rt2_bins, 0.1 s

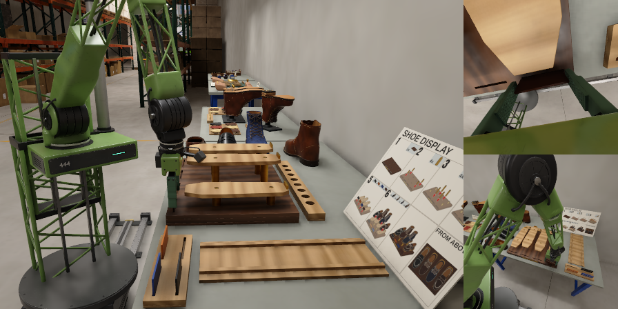R 663 70 66, -7 6 -100, 76 -64 -9, 89. Base. Camera 1433 -447 467, -69 67 -29, 69 72 1

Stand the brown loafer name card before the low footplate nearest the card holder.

0 129 128 127 127 127 128 46 128 128 128
